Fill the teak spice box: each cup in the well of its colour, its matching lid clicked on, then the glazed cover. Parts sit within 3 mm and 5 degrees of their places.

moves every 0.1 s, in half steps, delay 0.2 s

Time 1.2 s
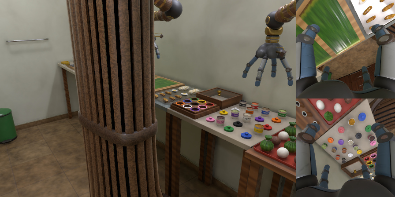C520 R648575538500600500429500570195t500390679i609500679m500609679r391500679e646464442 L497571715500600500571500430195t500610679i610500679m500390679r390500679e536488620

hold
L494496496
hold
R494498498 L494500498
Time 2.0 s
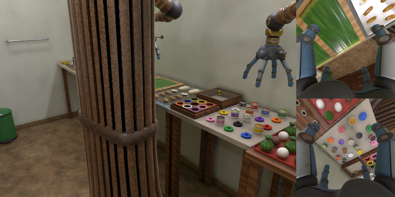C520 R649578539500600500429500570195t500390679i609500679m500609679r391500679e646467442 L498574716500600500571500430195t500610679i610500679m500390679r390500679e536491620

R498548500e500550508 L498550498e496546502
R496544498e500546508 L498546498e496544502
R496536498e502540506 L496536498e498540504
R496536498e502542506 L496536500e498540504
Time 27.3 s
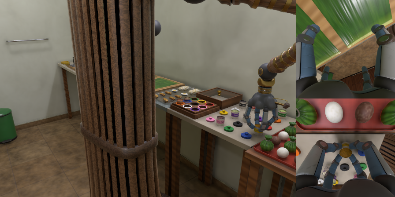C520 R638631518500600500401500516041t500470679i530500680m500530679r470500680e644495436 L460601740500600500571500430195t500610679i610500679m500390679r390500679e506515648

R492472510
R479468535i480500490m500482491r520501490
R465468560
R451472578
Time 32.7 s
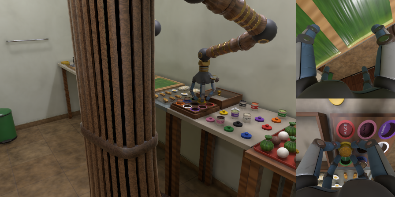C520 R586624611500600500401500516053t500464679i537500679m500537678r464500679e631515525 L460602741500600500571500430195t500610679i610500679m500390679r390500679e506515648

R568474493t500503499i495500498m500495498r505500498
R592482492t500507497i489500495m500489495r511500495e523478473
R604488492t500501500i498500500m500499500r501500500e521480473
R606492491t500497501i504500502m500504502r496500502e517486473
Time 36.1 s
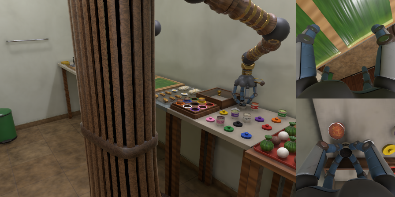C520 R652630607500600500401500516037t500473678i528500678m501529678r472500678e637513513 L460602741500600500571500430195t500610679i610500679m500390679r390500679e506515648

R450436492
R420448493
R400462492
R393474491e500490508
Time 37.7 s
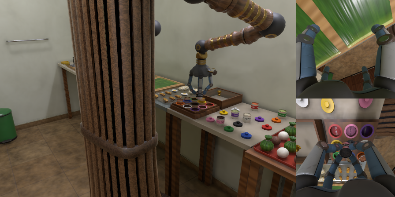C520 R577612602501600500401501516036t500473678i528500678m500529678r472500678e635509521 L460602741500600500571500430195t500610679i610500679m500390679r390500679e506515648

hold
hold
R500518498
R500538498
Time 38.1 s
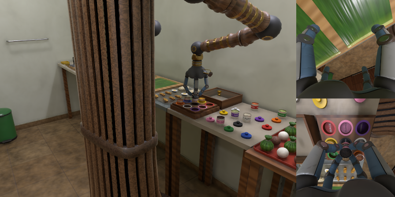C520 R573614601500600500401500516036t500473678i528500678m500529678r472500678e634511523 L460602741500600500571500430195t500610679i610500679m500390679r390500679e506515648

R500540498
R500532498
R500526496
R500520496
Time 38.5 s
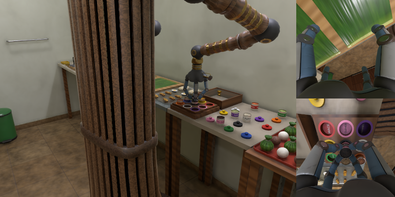C520 R573621602500600500401500516036t500473678i528500678m500529678r472500678e632515523 L460602741500600500571500430195t500610679i610500679m500390679r390500679e506515648

R500514496
R500510498t500509495i485500492m500486493r514499493
Rt500503499i495500498m500495498r505500498
R500502498t500499500i501500500m500501500r499500500
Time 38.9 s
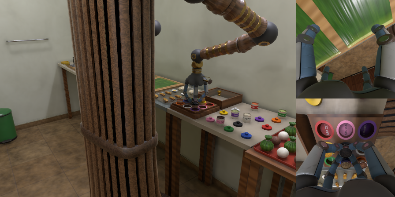C520 R573626601500600500401500516036t500473678i528500678m500529678r472500678e631518523 L460602741500600500571500430195t500610679i610500679m500390679r390500679e506515648

Rt500499500i501500500m500501500r499500500
Rt500498500i502500500m500502500r498500500
Rt500498500i502500500m500502500r498500500
Rt500494500i506500500m500506500r494500500
Rt500494500i506500500m500506500r494500500
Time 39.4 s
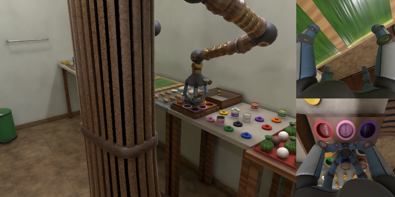C520 R573627602500600500401500516041t500471678i530500679m500531678r470500678e630519523 L460602741500600500571500430195t500610679i610500679m500390679r390500679e506515648

Rt500495500m500504500
R500494496
R500480496e504486508
R504464496
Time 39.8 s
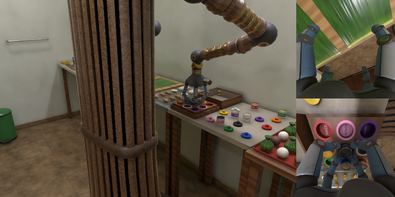C520 R573627602500600500401500516053t500464678i536500679m500537678r464500678e630519523 L460602741500600500571500430195t500610679i610500679m500390679r390500679e506515648

R517462487
R535468472
R560478453
R578484441e539474430
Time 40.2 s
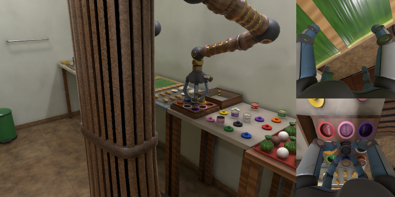C520 R574621601500600500401500516053t500464678i536500679m500537678r463500678e633515522 L460602741500600500571500430195t500610679i610500679m500390679r390500679e506515648

R585490434e539470424
R589494434e535472422
R589498434
R587498436
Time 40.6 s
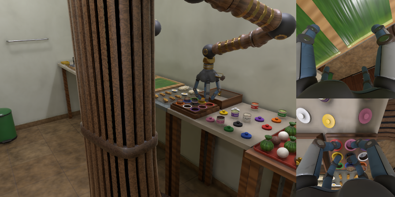C520 R590617589500600500401500516053t500464678i536500679m500537678r463500678e642509506 L460601741500600500571500430195t500610679i610500679m500390679r390500679e506515648

R587500434
R589500434e517474429
R587504434e513474433
R587506436e509478436
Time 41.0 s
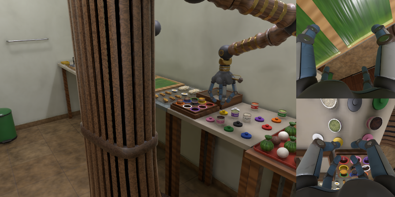C520 R609617575500600500401500516053t500464678i536500679m500537678r463500678e647504487 L460602741500600500571500430195t500610679i610500679m500390679r390500679e506515648

R585508436e505484438
R580510441e502488446
R560514453e500492464
R537514470e499500482
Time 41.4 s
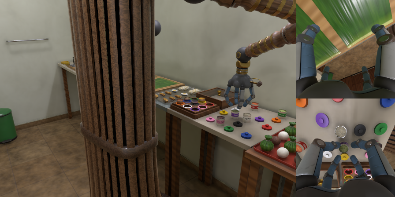C520 R629618561499600500401499516053t500464678i536500679m500537678r463500678e650499471 L460601741500600500571500430195t500610679i610500679m500390679r390500679e506515648

R517508485
hold
hold
hold
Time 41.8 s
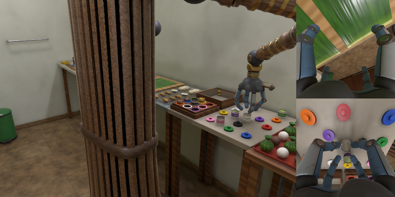C520 R639621554499600500401499516053t500464678i536500679m500537678r463500678e650498464 L460601740500600500571500430195t500610679i610500679m500390679r390500679e506515648

hold
hold
R498500500
hold
hold
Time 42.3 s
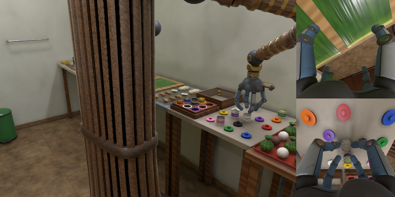C520 R638621554500600500401500516053t500464678i536500679m500537678r463500678e650497465 L460601741500600500571500430195t500610679i610500679m500390679r390500679e506515648

hold
R496516498
R494532498
R496536498
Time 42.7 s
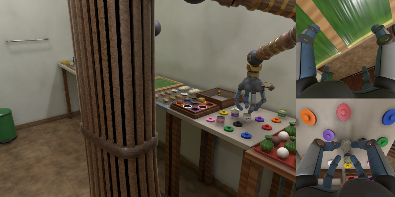C520 R638622554500600500401500516053t500464678i536500679m500537678r463500678e650498465 L460601741500600500571500430195t500610679i610500679m500390679r390500679e506515648

R500532496t500502500i498500500m500499500r502500500
R498524496t500504500i495500500m500496500r504500500
R498514498
R498506500t500504500i495500500r504500500
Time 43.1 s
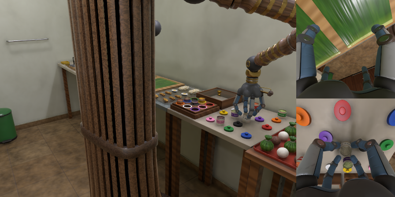C520 R638630554500600500401500516052t500465678i536500679m500536678r464500678e648503466 L460601741500600500571500430195t500610679i610500679m500390679r390500679e506515648

R498504498t500504500i495500500m500496500r504500500
Rt500504500i495500500r504500500
Rt500504500i495500500m500496500r504500500
Rt500499500i499500500m500496500r499500500
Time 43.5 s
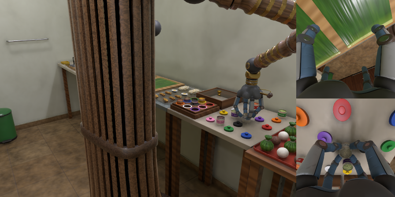C520 R638631554500600500401500516043t500470678i530500679m500532678r468500679e648505466 L460601741500600500571500430195t500610679i610500679m500390679r390500679e506515648

Rt500502499i495500498m500496499r505500498
R500496500t500508496i487500494m500489495r512500494
R500478500t500514494i480500490m500483491r520500491
R498458498t500514493i479500489m500481490r521500490
R494446498
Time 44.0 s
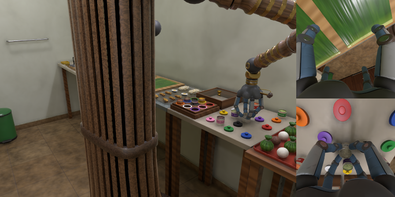C520 R638631554500600500401500516038t500472678i528500679m500529678r470500678e648504466 L460601741500600500571500430195t500610679i610500679m500390679r390500679e506515648

R486442503e508468506
R461448518t500512494m499482491e507476524
R433458531e504492540
R412470540e502502552
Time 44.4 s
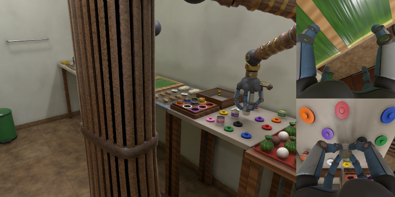C520 R634618556500600500401500516037t500472678i527500678m501529678r470500678e650497466 L460601740500600500571500430195t500610679i610500679m500390679r390500679e506515648

R404476544
R400484546
R400488544
R400490544
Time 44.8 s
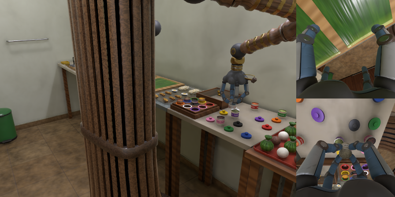C520 R616613565500600500401500516037t500472678i527500678m500529678r470500678e650497474 L460602741500600500571500430195t500610679i610500679m500390679r390500679e506515648

R400492544e483526581
R400496544e478526585
R402496544e474528583
R400498544e468532583
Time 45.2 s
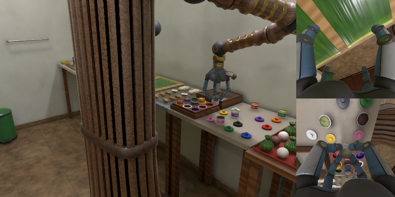C520 R592611576500600500401500516037t500472678i527500678m500529678r470500678e646505495 L460601741500600500571500430195t500610679i610500679m500390679r390500679e506515648

R402500542e462532586
R404504542e458532584
R410506540e455530576
R431510529
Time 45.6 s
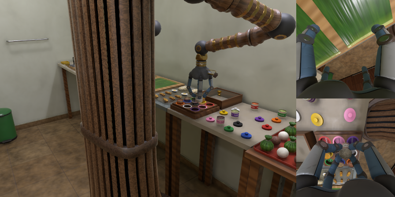C520 R572611585500600499401500516037t500472678i527500678m500529678r470500678e640510509 L460602741500600500571500430195t500610679i610500679m500390679r390500679e506515648

R455512518
R478508507
hold
hold
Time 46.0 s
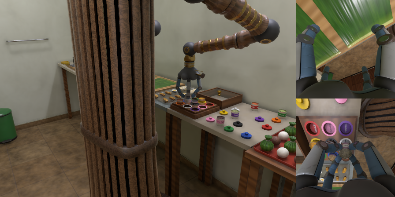C520 R559614592500600499401500516037t500472678i527500678m500529678r470500678e632516523 L460602741500600500571500430195t500610679i610500679m500390679r390500679e506515648

hold
hold
hold
R500520496
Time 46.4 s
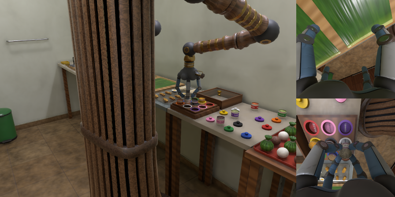C520 R559614592500600500401500516037t500472678i527500678m500529678r470500678e632516523 L460601741500600500571500430195t500610679i610500679m500390679r390500679e506515648

R500542496
R500542496
R500532496i481500490r520499491
R500528496i484503492m497481490r520502490
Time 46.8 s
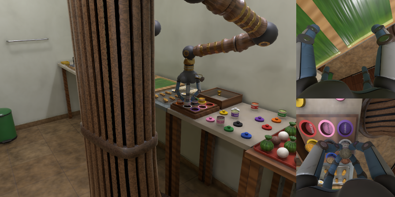C520 R559621592500600500401500516036t500474677i525498678m502529678r470498679e630519522 L460602741500600500571500430195t500610679i610500679m500390679r390500679e506515648

R500524498
R500516498t500510495i485504492m495481490r521504489
R500510498t500508496i488503494m496485493r516503492
R498506498t500503499i496501498m499495498r506501498
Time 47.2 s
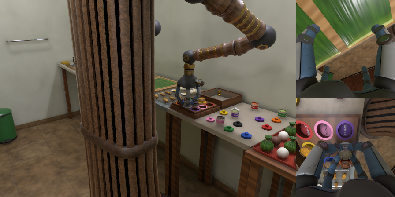C520 R559626592500600500401500516036t500474677i525498677m502529678r470497679e629522522 L460602741500600500571500430195t500610679i610500679m500390679r390500679e506515648

Rt500499500i501500500m500501500r499500500
Rt500499500i501500500m500501500r499500500
Rt500498500i502500500m500502500r498500500
Rt500498500i502500500m500502500r498500500
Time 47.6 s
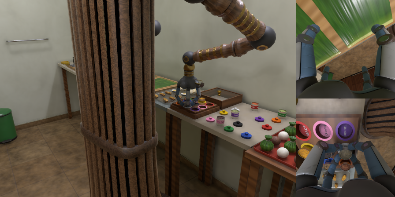C520 R559627591500600500401500516039t500473678i526497678m502531678r468497679e629523522 L460602741500600500571500430195t500610679i610500679m500390679r390500679e506515648

R500500498t500494500i507501500m499505500r495501500
Rt500492500i508502500r496502499
Rt500494501i507502501m498503501r497502500
R500496498r499502500
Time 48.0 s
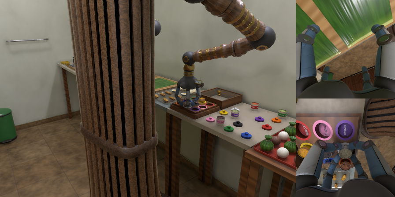C520 R559627592500600500401500516046t500468678i530497678m502534678r465497679e628523522 L460602741500600500571500430195t500610679i610500679m500390679r390500679e506515648

R500482498i502501501m499501500e504486508
R502466498t500499500i502501500r499501500
R516464497i502501500m500501500
R534470499t500499500
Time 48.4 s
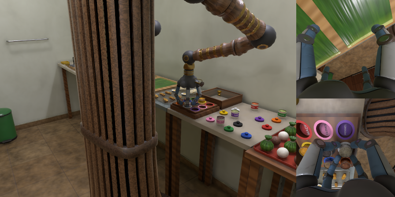C520 R559625592500600500401500516053t500464679i536499679m500536679r463500679e629521522 L460602741500600500571500430195t500610679i610500679m500390679r390500679e506515648

R562478499
R586484500
R598488502
R600490502e529470465
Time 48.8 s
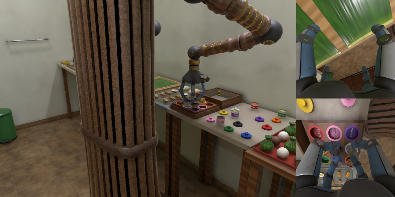C520 R569619592500600500401500516055t500463679i537500679m500537679r462500679e634516519 L460602741500600500571500430195t500610679i610500679m500390679r390500679e506515648

R600492502e525470469
R600494504
R602496504
R602496502
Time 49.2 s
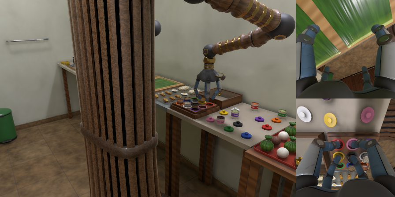C520 R591617593500600500401500516055t500463679i537500679m500537679r462500679e640510510 L460601741500600500571500430195t500610679i610500679m500390679r390500679e506515648

R600496502
R600498502e509486486
R602500502e508484492
R602500502
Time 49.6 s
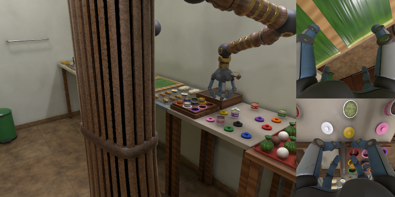C520 R614617594499600500401499516055t500463679i537500679m500537679r462500679e644506503 L460602741500600500571500430195t500610679i610500679m500390679r390500679e506515648

R600500502
R598502502
R600502504
R600504502e495504514
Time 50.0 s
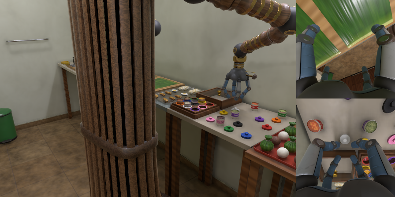C520 R636617595499600500401499516055t500463679i537500679m500537679r462500679e645504500 L460602741500600500571500430195t500610679i610500679m500390679r390500679e506515648

R596506502e493504520
R588508502e491508524
R566510501
R544510500
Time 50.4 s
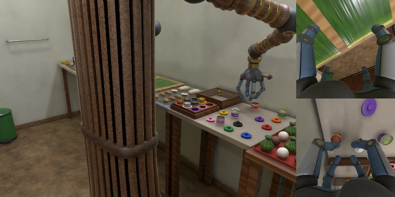C520 R658619596499600500401499516055t500463679i537500679m500537679r462500679e645504501 L460601741500600500571500430195t500610679i610500679m500390679r390500679e506515648

R520506497
R504502498
hold
hold
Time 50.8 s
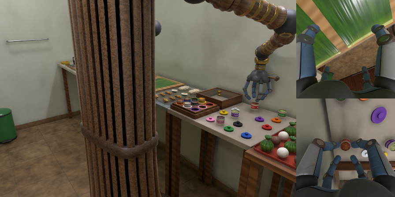C520 R667621597499600500401499516055t500463679i537500679m500537679r462500679e643506504 L460601741500600500571500430195t500610679i610500679m500390679r390500679e506515648

R498514498
R498532498
R496538498
R498532498t500502500i498500500m500497500r503500500
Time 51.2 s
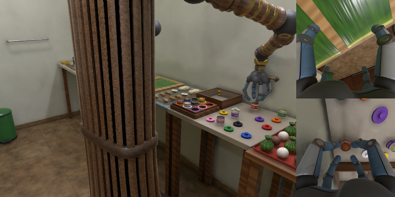C520 R666623597500600500401500516055t500463679i537500679m500537679r462500679e643507504 L460601741500600500571500430195t500610679i610500679m500390679r390500679e506515648

R500522496t500505500i496500500m500495500r505500500
R500512496m500494500
R500506496t500505500i496500500m500494500r505500500
R498504498t500505500i496500500m500494500r505500500
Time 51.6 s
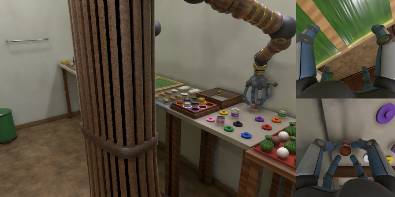C520 R666630597500600500401500516049t500466679i535500679m500534679r465500679e641512506 L460602741500600500571500430195t500610679i610500679m500390679r390500679e506515648

Ri496500500m500494500r505500500
Rt500505500i496500500m500494500r505500500
Rt500499500i501500500m500499499r505500500
Ri501500500r505500500
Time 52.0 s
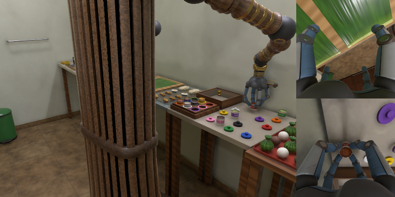C520 R666631597500600500401500516040t500470679i532500679m500529680r471500679e640513507 L460601741500600500571500430195t500610679i610500679m500390679r390500679e506515648

R498496496t500505497i494500497m500491496r505500497
R496482496t500511495i485500494m499484493r511500494e502488506
R488464497t500513495i483500493m499482492r514500492e508476500
R462450498i483500493m500482492r515501493
R432446499t500512495m501482492
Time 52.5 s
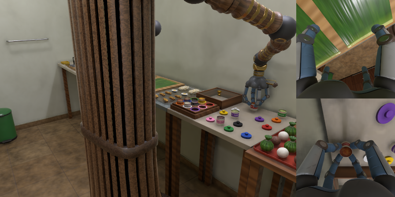C520 R666630597500600500401500516038t500470679i532500679m500528679r474499679e641511506 L460602741500600500571500430195t500610679i610500679m500390679r390500679e506515648

R410452500t500513494i482499491m501480490r517501491
R400460500t500515493i480499490m501478489r519501490e508478500
R396468500i479499490m501477489
R396472502m501477488
